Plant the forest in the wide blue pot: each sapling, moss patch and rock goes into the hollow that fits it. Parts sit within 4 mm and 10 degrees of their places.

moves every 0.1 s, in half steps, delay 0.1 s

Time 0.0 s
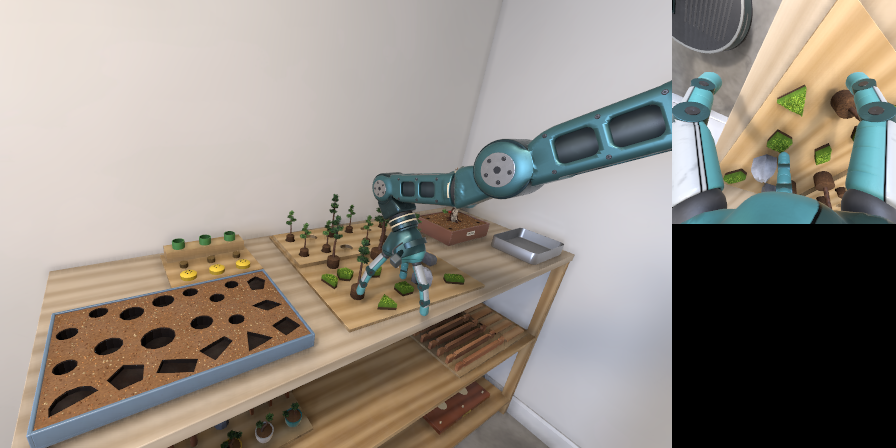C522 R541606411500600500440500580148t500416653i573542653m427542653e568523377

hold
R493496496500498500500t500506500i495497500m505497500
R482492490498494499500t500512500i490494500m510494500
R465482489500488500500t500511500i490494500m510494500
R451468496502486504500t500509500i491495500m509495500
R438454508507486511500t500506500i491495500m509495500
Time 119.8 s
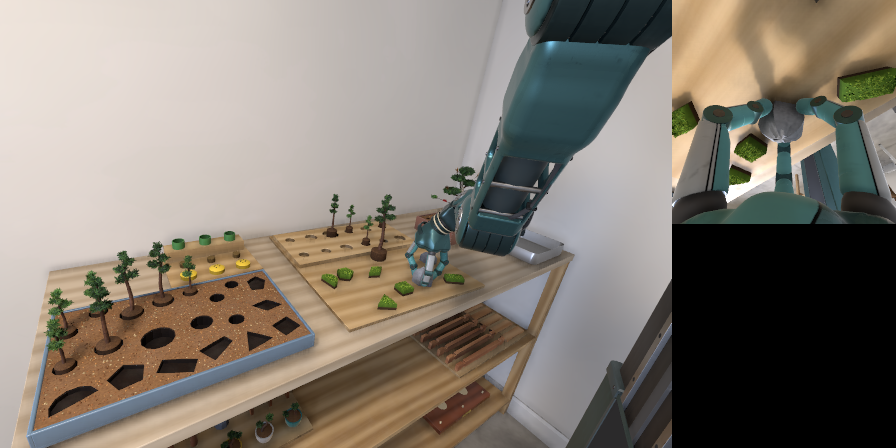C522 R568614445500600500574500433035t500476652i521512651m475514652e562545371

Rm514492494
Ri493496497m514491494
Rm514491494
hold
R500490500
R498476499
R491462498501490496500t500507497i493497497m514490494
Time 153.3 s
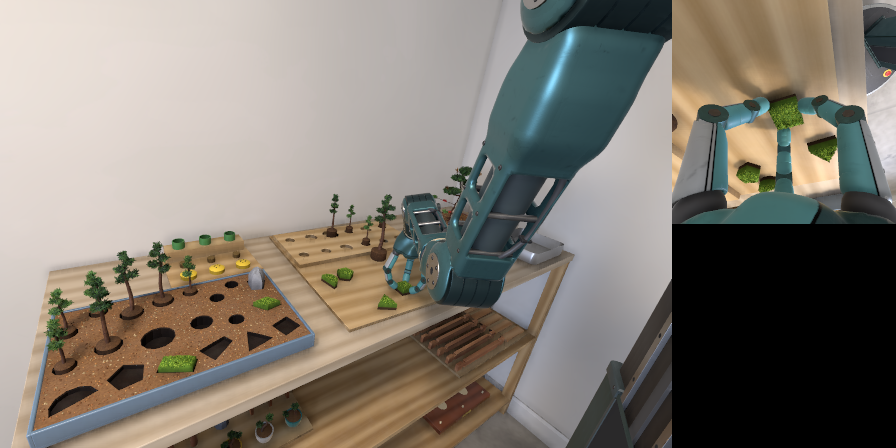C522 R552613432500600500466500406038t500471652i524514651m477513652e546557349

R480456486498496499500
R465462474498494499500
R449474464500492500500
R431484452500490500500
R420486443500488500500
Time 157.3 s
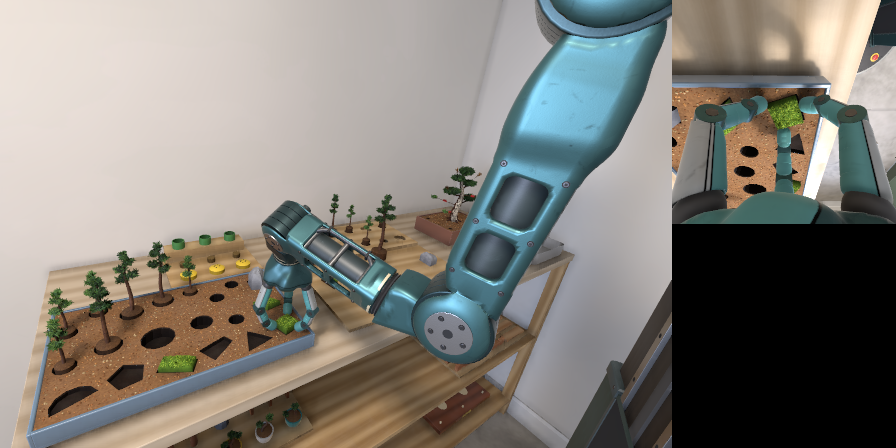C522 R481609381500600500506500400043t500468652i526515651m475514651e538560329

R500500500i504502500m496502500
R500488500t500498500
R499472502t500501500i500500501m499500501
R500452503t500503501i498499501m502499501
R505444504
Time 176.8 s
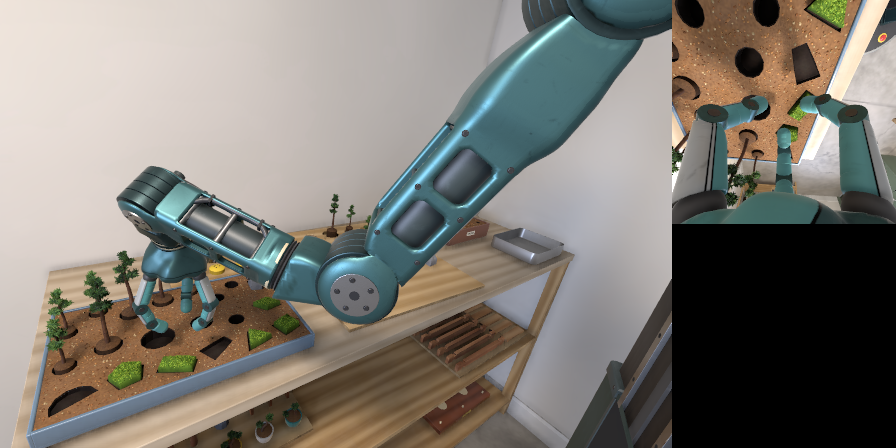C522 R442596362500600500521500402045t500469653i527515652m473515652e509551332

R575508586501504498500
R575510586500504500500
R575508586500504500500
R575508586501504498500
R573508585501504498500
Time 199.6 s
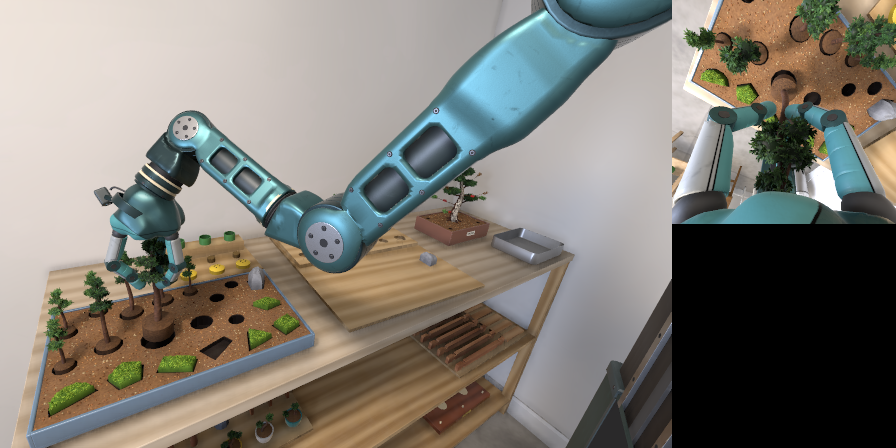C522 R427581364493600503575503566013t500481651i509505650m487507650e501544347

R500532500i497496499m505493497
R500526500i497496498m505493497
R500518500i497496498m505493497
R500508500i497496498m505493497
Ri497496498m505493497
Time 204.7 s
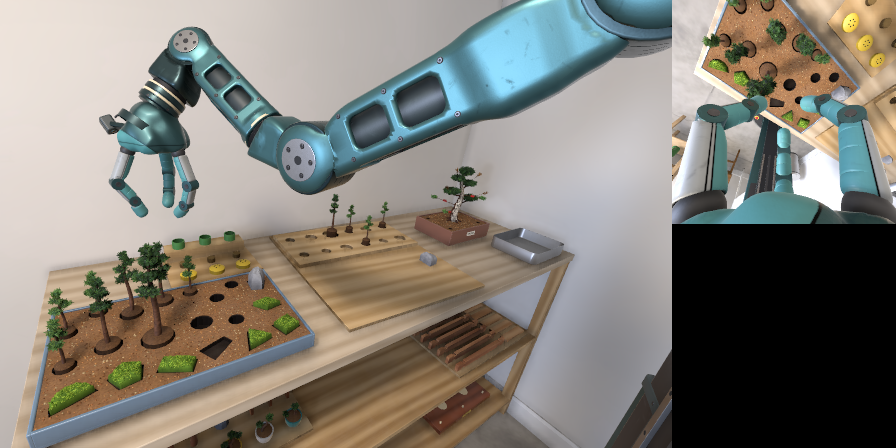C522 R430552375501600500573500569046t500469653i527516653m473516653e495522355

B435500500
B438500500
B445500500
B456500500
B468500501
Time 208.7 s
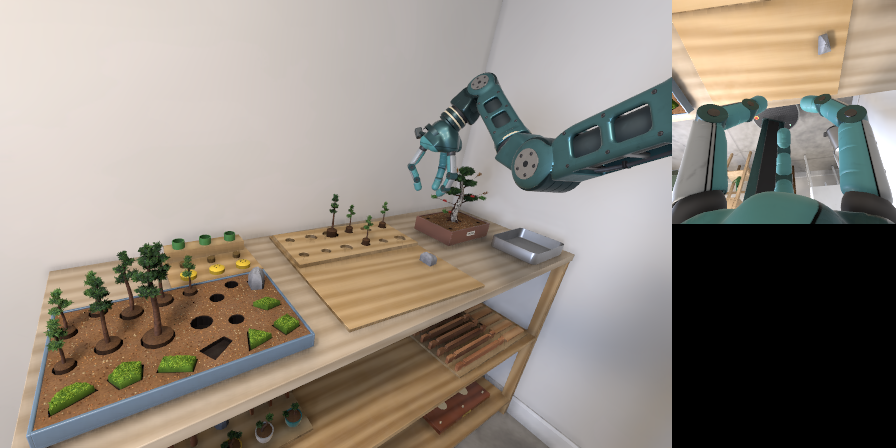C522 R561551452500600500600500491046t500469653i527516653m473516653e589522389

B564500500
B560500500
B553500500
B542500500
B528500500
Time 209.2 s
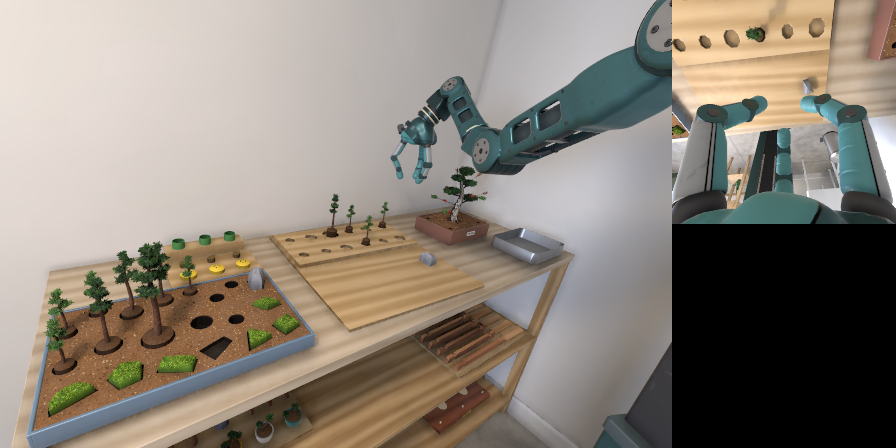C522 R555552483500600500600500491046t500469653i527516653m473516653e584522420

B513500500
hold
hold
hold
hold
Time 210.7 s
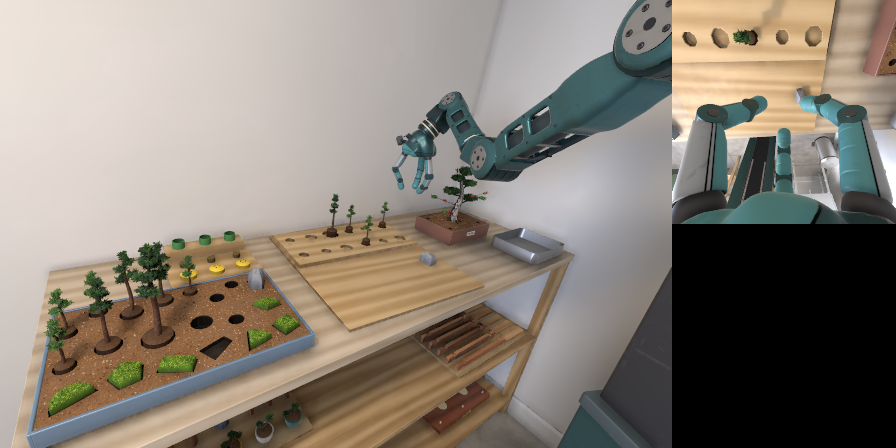C522 R560563485500600500600500502046t500469653i527516653m473516653e586526424

R551600475500474500500
R553600475500472500500
R551600477500472500500
R551598477500474500500
R545590478500476500500
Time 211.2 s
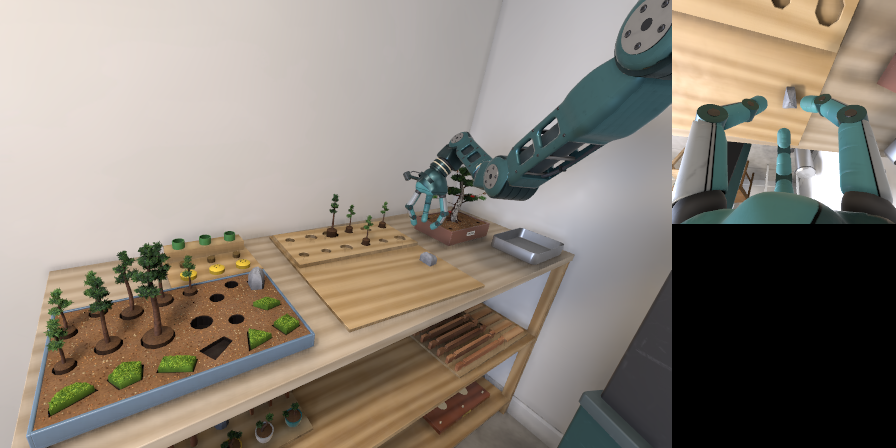C522 R573588479500600500597500525046t500469653i527516653m473516653e592535418

R539576481500480500500
R530554487502484500500
R521538490502490500500
R511520494
hold
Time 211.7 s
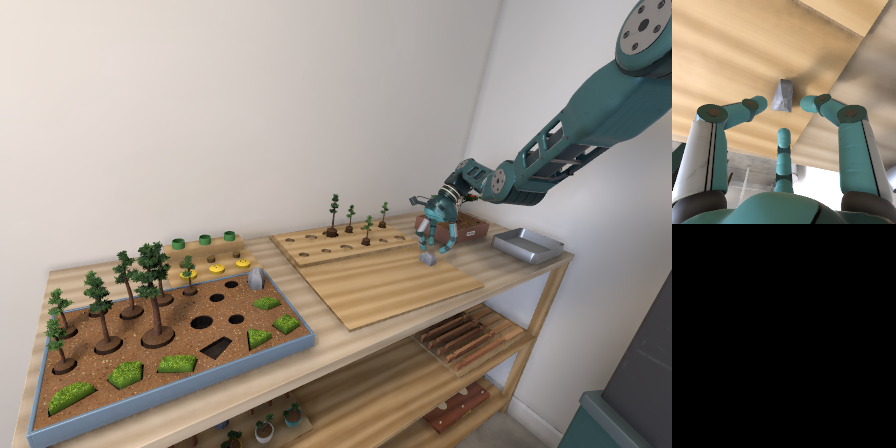C522 R581604475500600501592500538046t500469653i527516653m473516653e596536416

hold
hold
R500508500498502498500
R500520498
R500532498
R500538498t500503500i497498500m503498500
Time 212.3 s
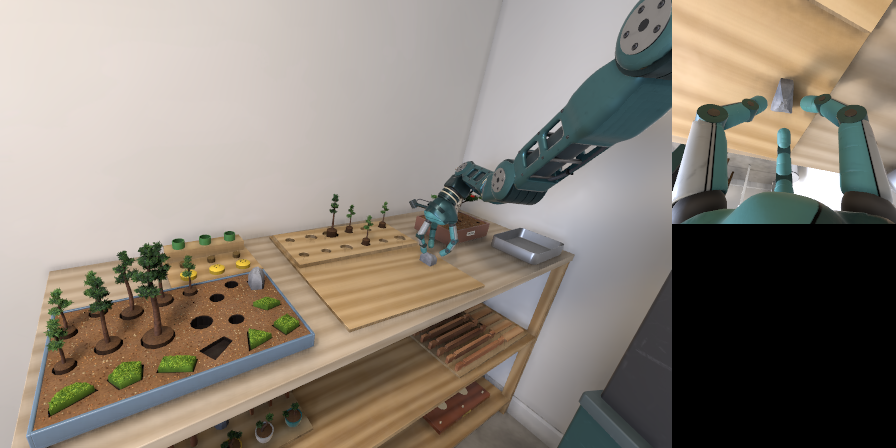C522 R581606475500600500593500538046t500469653i527516653m473516653e596536417

R500534500t500502499i497498499m503498499
R500526500t500506498i492495497m507496497
R500514502t500501500i499499500m501500500
Rt500504500i495497499m505497499
Rt500499501i501501501m499501501
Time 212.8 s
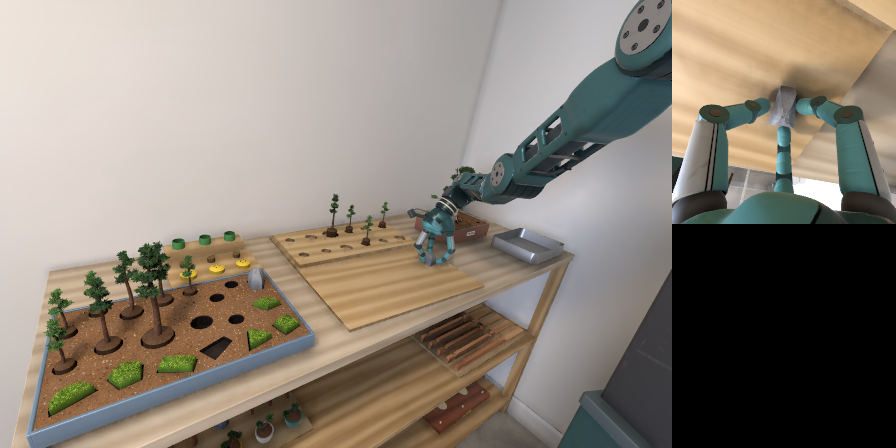C522 R581613475500600499593500537035t500473651i522512651m478513651e596533420

Rt500501500i498499500m501499500
Rt500505498i494497498m505497498
Rt500504501i497498501m503498501
Rt500503501i497498501
Rt500499500i499500500m500500501
Rt500504497i493496496m506497496
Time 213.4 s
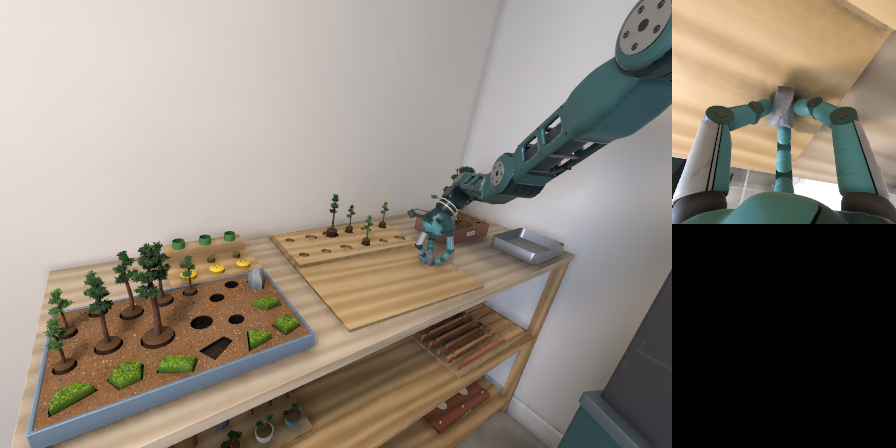C522 R581613475500600500593500537029t500476653i519511653m480511652e597533420

Rt500507496i490494494m510494494
Rt500506497i493496496m507496496
R500500500t500507498i493496497
Rm506496498
Ri492495497
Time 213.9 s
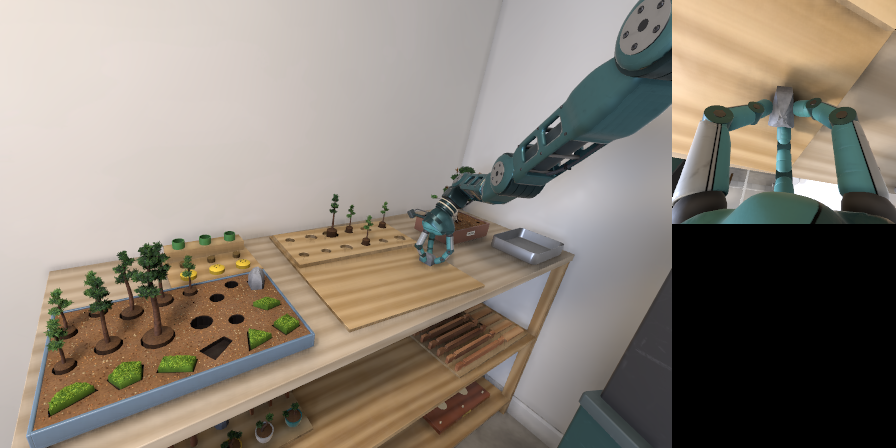C522 R581614475500600500593500537026t500477651i518510651m482510651e597533420

Rm507496497
Rt500507497i492495496
R500498500t500508497i491494496m508495496
R498484500
R496472499502498500500i491494495m508495496
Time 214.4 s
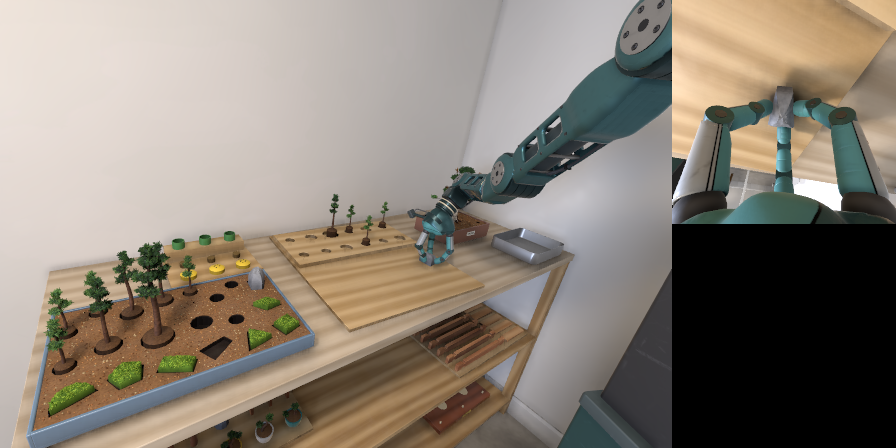C522 R581613475500600500593500537026t500477652i517510651m482510651e597533420

R485466494508488499500i491494495m508495496
R472468488513476496500t500509497i490493495m508494496
R458476479519464493500t500510496i489493494m510494495
R448486470525456492500i489493495
R443496463527450493500i489493495
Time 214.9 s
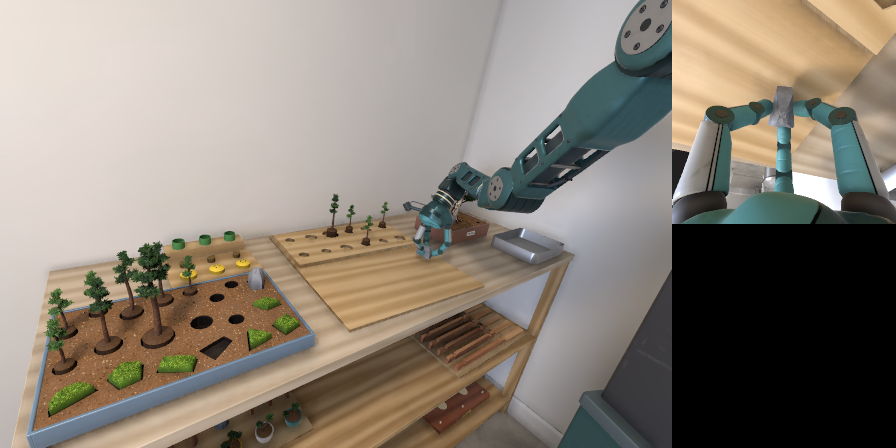C522 R576606473502600509586494551025t500477652i517510651m482510651e593541411

R441498461529446493500i490492495m509494496
R440498459529446493500i489492495m509494496
R440498457527446493500i489492495m509494496
R442496457527446493500i490492494m509493495
R442496459527444493500i490492494m509493495
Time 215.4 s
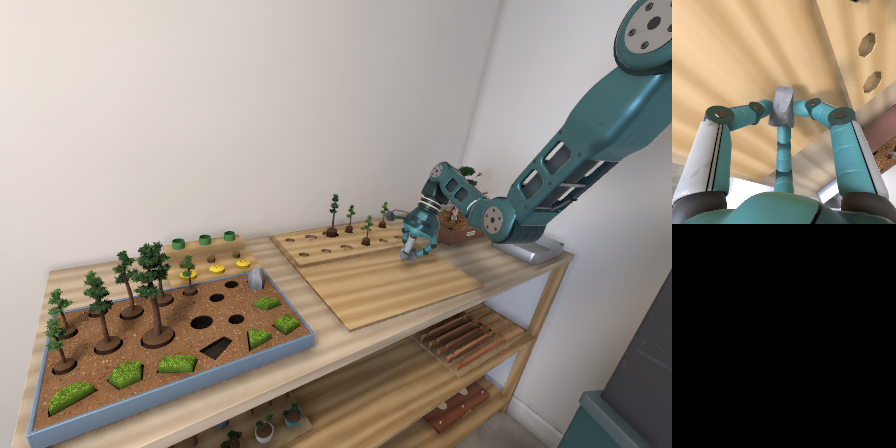C522 R561605464499594534554472580025t500477652i517510652m482510651e586551394

R442494459525444494500i490492494m509493495
R442492459525444494500i490492495m509493496
R444490457523444494500i490492495m509493496
R444488457523444492500i490492495m509493496
R446484456523444492500i490492494m509493495
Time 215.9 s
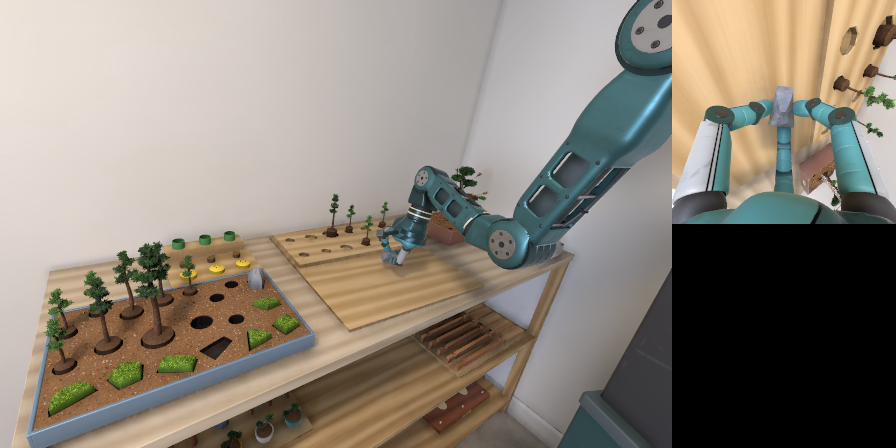C522 R546603454483585550509450586025t500477652i517510652m482510651e584556381

R446482454523444492500i490492494m509493495
R448482454521444490500i490491494m509493495
R448480454521444490500i490492495m509493496
R448478454521442490500i490491495m509493496
R450478454520442488500i490491495m509493496
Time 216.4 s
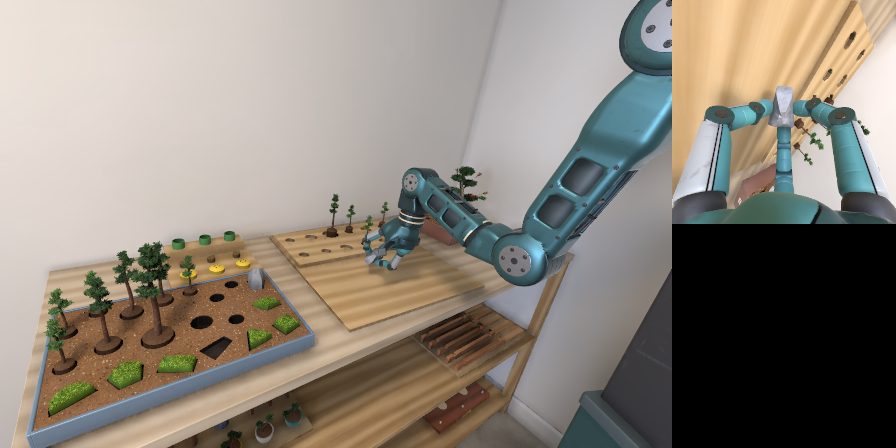C522 R531599442463577553465436568025t500477652i517510651m483510651e584558372

R450476454520442488500i490491494m509493495
R448474454520442488500i490491494m509493495
R448472454520442488500i490491494m509493495
R448472456520444488500i490491494m508493495
R450472456518444489500i490491494m508493495
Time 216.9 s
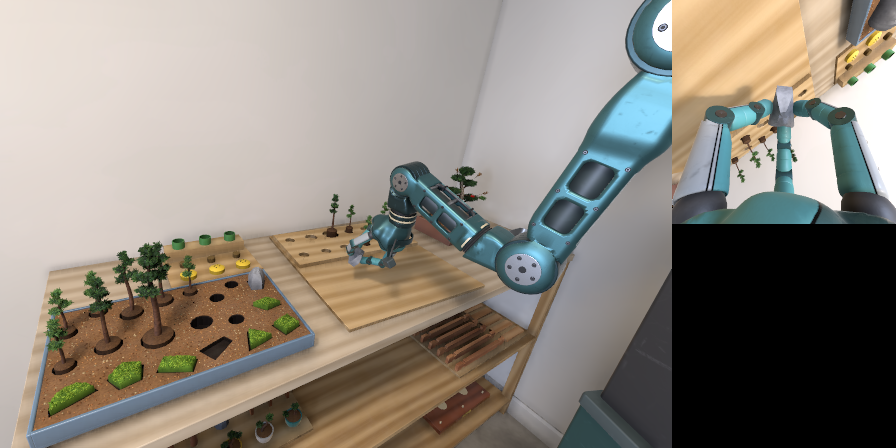C522 R517592430446573543432433528025t500477652i517510652m483510651e583559368

R450470454518442489500i491491494m508493495
R448468454520442487500i491491495m508493496
R448466454520442487500i491491495m508493496
R447464452520442487500i491491495m508493496
R447464452518442487500i491490495m508493496
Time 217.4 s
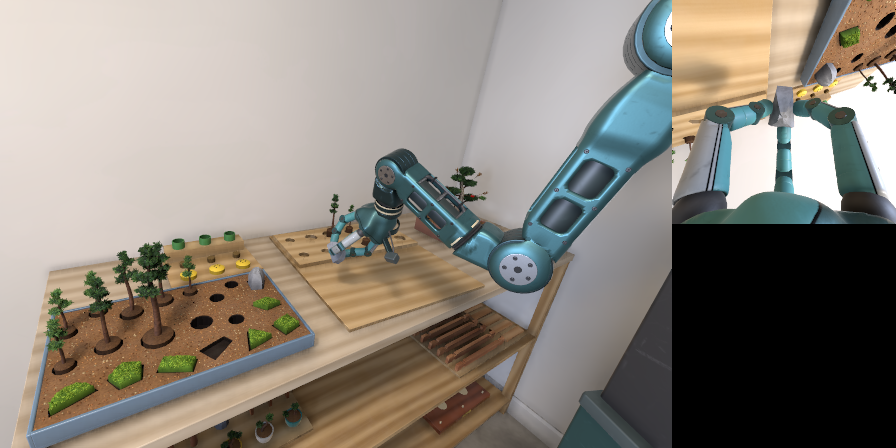C522 R504585418437574525422441479025t500477652i517510652m483510651e578558368

R449462452518444487500i491490495m508493496
R449460452518444485500i491490494m508493496
R449460450518444485500i491490494m508493496
R449460448518442485500i491490494m508493496
R449458448519442483500i491490495m508492496
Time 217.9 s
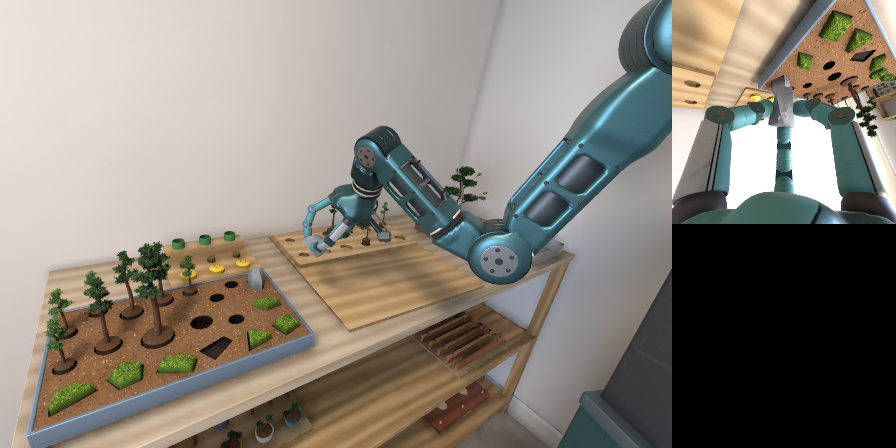C522 R490575405440579506438457435025t500477652i517510651m482510651e567555369

R449454448519444483500i491490495m508492496
R448452446517444483500i491490495m508492496
R450452445517444481500i491490494m508493495
R450450445517444481500i491490494m508493495
R450448443517444481500i491490494m507493495
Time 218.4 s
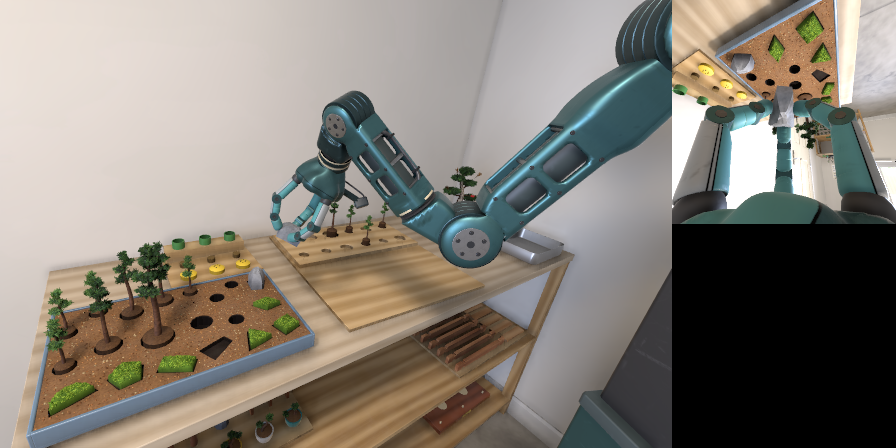C522 R478564391454589492474478406025t500477652i517510652m483510651e551548367

R452448443517444481500t500511495i491490494m507493496
R452446441517444481500i491490494m507493496
R452448441517444481500i491490494m507493496
R452446441517444481500i491490494m507493496
R454448443517444481500t500510496i491490495m507493497
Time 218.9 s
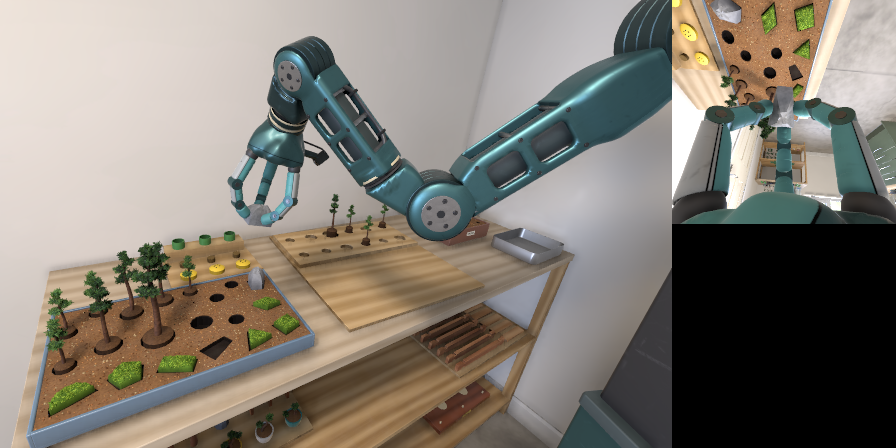C522 R465551377476596488520493402025t500477651i517510651m482510651e534535362

R456448444517446481500i491490495m507493497
R461454450515452483500i491490494m507493496
R466460457514458486500i491490495m507492496
R474470468511468490500i491490495m507492496
R482478477507478495500i491490494m507493496
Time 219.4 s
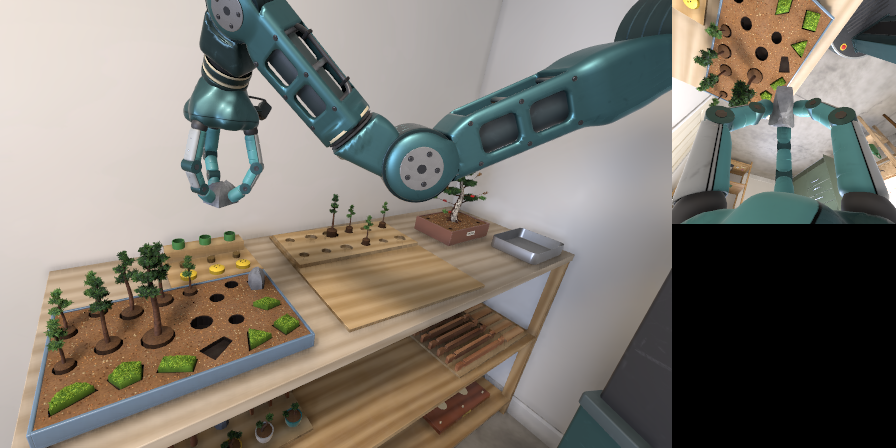C522 R455539364497600496560499420025t500477652i517510651m482510651e522519354

R492490487504490497500i491490494m507493496
R499496496500496500500t500511495i491490494m507493496
Ri491490494m507493496
Ri491490495m507493496
R500500502t500510496i491490495m507493496
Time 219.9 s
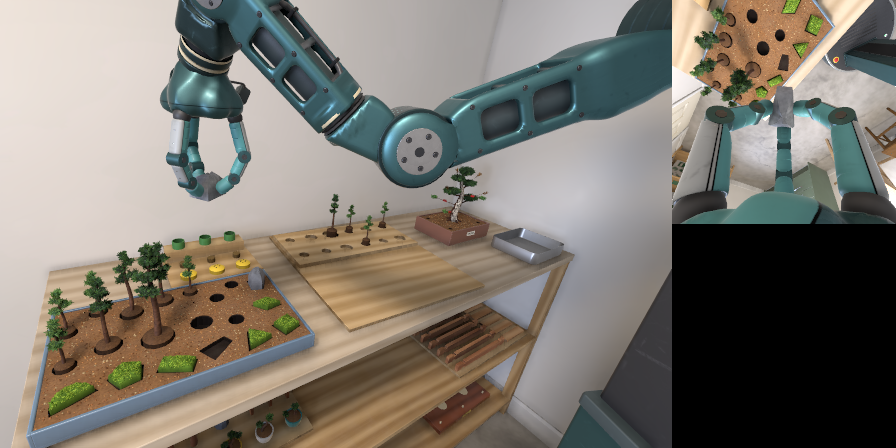C522 R453536361500600499568500427025t500477651i517510651m482510651e520515352

Ri491490495m507493496
R500502500i491489494m507493496
R500508500t500511495i491489494m507493496e498506498
R502516500i491489494m507493496e498516498
R502526500i491489494m507493496e498526498
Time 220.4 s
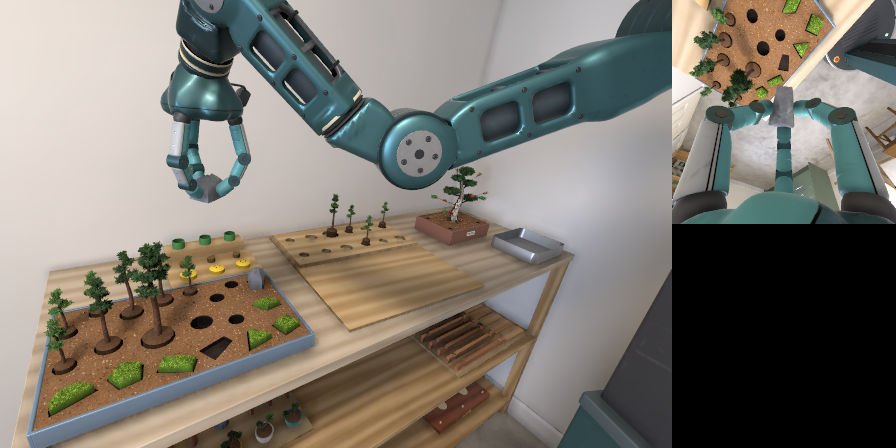C522 R453538361500600499568500427025t500477651i517510651m482510651e520515352

R500534500t500510496i491489494m507493496e498532500
R500544500i491489494m507493496e500540500
R500550500i491489494m507493496e502544500
R500548500i492489494m507493496e500542500
R502542500i492489494m506493496e500540500
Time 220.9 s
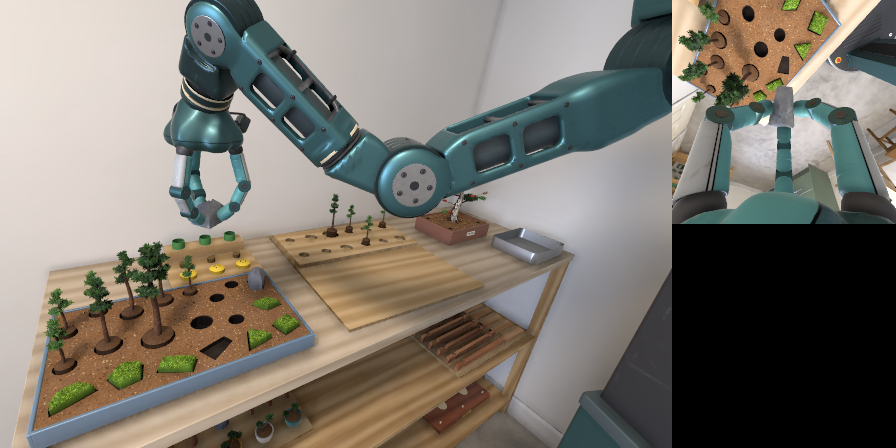C522 R452548361500600499568500427025t500477651i517510651m482510651e520525352

R502536500i492489494m506493496e498536500
R502534502i492489495m506493497e498534500
R500530500i492489495m506493497e496532501
R500536500i492489495m506493497e498536498
R500538500t500511495i492489495m507492496e498538498
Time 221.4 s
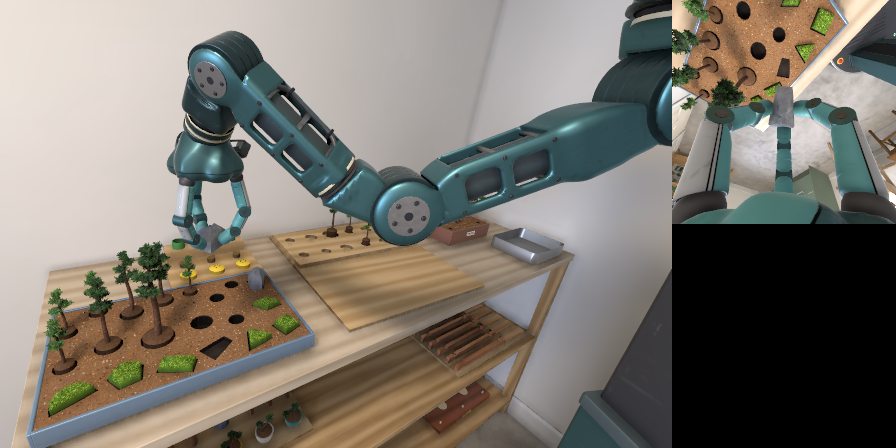C522 R453558361500600499568500427025t500477651i517510651m482510651e520534352

R500540500i492489495m506492496e498538500
R500538500i492489494m506492496e498538500
R502538500t500510496i492489495m506493497e498538500
R502536500i492489495m506493497e498538500
R502540500i492489495m506493497e498538500
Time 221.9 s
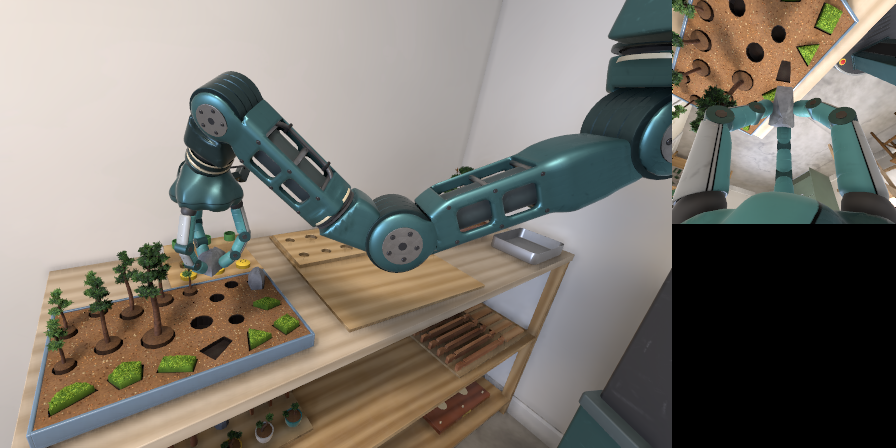C522 R453568361500600499568500427025t500477651i517510651m482510651e520545352

R500538500t500511495i492489494m506492496e498536500
R500534502i492489494m506492496e498534500
R500534502i492489495m506492497e498534500
R502532500t500510496i492489495m506493496e498534500
R502536500i492489495m506493496e498536498
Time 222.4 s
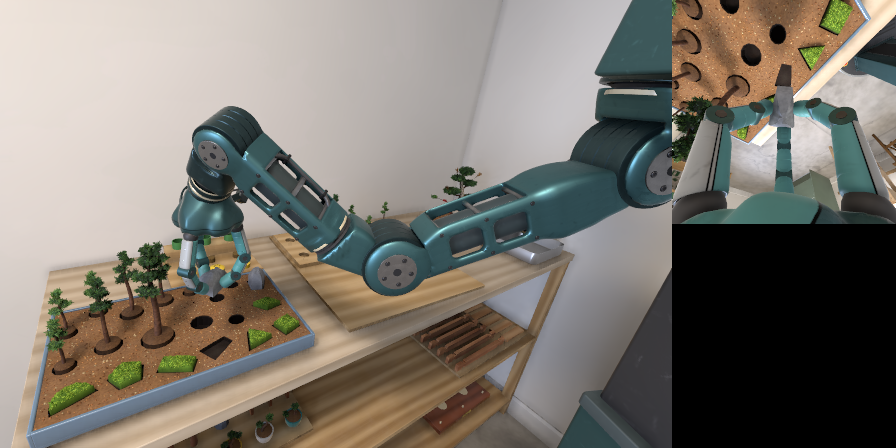C522 R453577361500600499568500427025t500477651i517510651m482510651e520554352

R500536500i492489495m506492496e498536498
R500538500i492489495m506493497e498536500
R500534500i492489495m506493497e498534498
R500536500i492489495m506493497e498536498
R500538500t500511496i492489495m506493497e498538500
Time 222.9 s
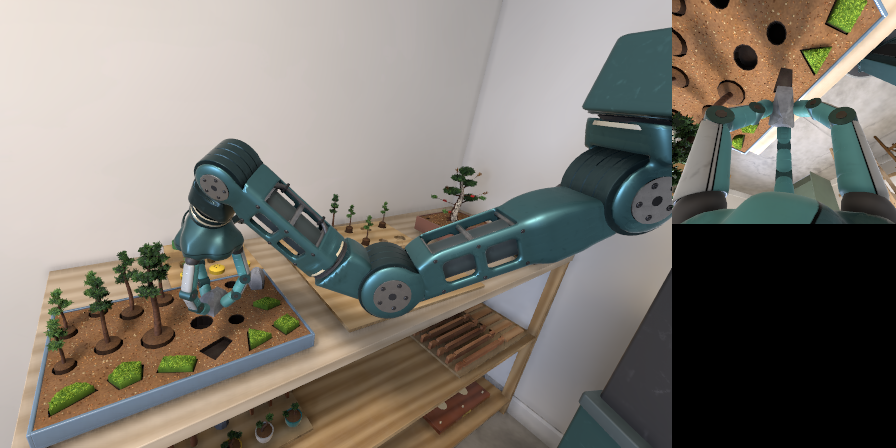C522 R453587361500600499568500427025t500477651i517510651m482510651e520564352

R502540500500500498500t500511495i492489495m506493496e498538500
R502540500i492489495m506493496e498540500
R500542500i492489495m506493496e500544500
R500544500t500510496i492489495m506493497e500546500
R500540500i492489495m506493497e500544500
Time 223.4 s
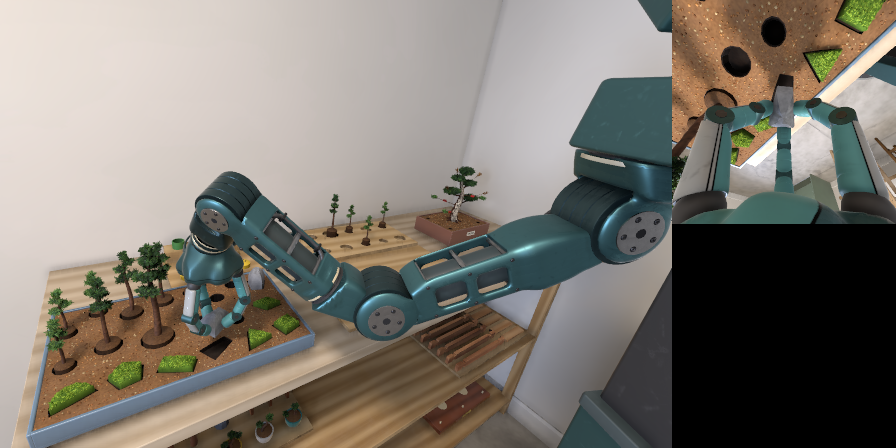C522 R453598361501600499568499427025t500477651i518510651m482510651e520574352

R500532500i492489495m506493497e498538498
R500520500i492489495m506493497e498526498
R500510500i492489495m506493497
Ri492489495m506493497
Rt500511495i492489495m506493496
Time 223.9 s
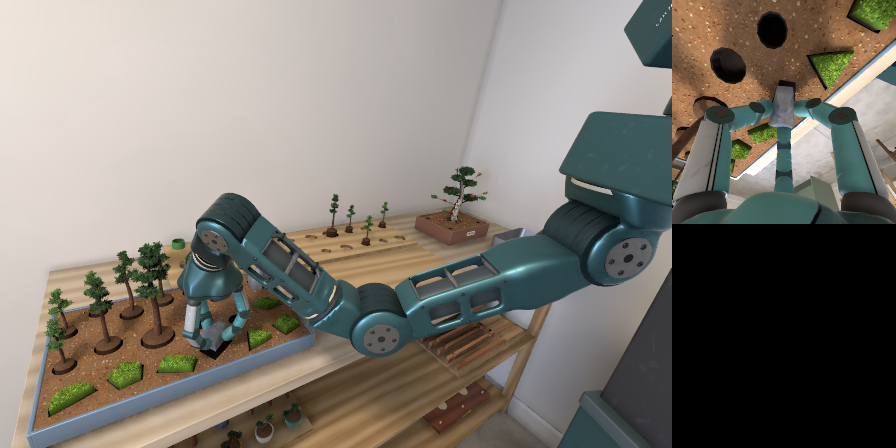C522 R452604361501600499568499427025t500477651i518510651m482510651e519582352

Ri492489495m506493496
Ri492489495m506493497
Rt500510496i492489495m506493497
R502502500500502500500i492489495m506493497
R502506500500506500500i492489495m506493497
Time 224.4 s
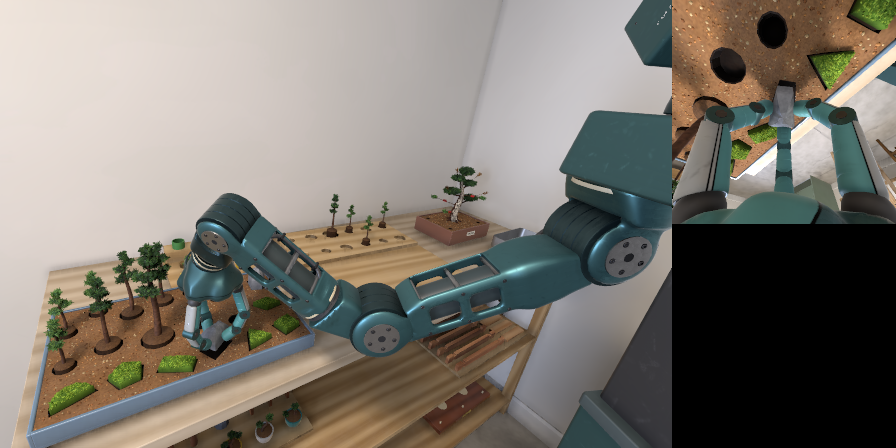C522 R452604361501600499568499427025t500477651i518510651m482510651e520582352

R502510500500508500500i492489495m506493497
R502514500500510500500t500511495i492489495m506492496
R502518500502510500500i492489495m506492496
R500520500i492489495m506492496
R500518498500502500500t500510496i492489495m506493497
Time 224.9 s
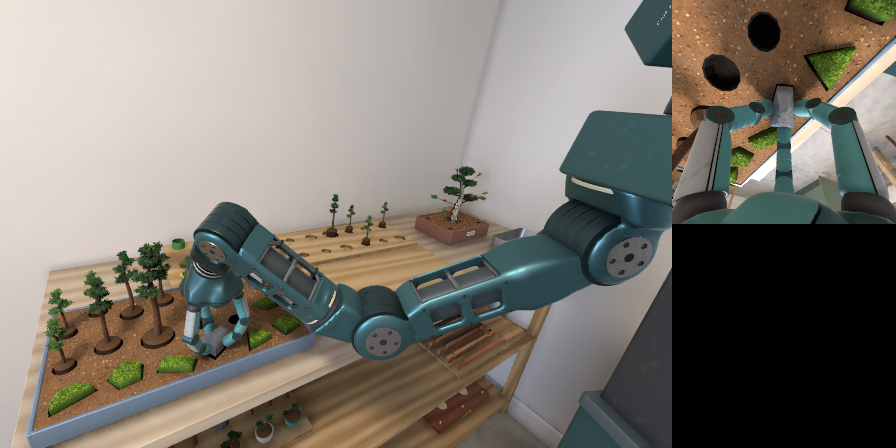C522 R453607361501600500562499422025t500477651i518510651m482510651e520583351

Ri492489495m505493497
Ri492489495m505493497
Ri492489495m506492497
Rt500511495i492489495m506492496
R500500500t500506497i496494497m503496498
Rt500501500i500499500m500499500
R500502500t500499500i501500500m499500500
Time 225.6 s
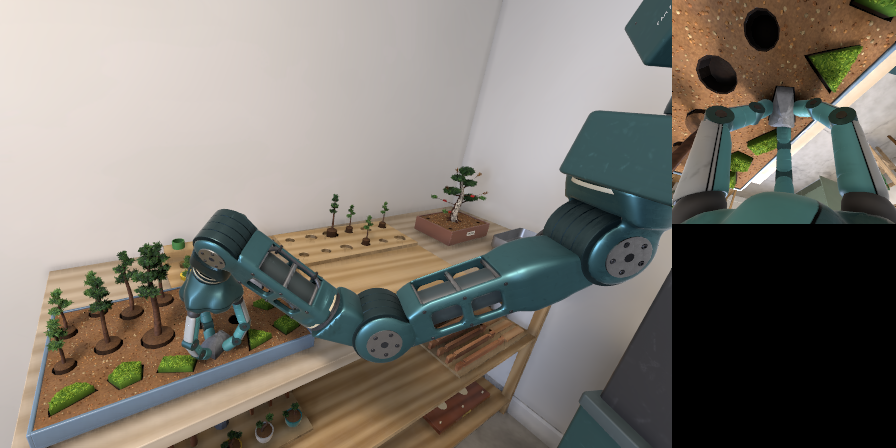C522 R453609360501600499562499422026t500477651i518510651m482510651e521584351

Rt500499500i501501500m499501500
Rt500498500i501501500m498501500
Rt500497500i502501500m497501500
Rt500495500i503502500m497502500
Ri504502500
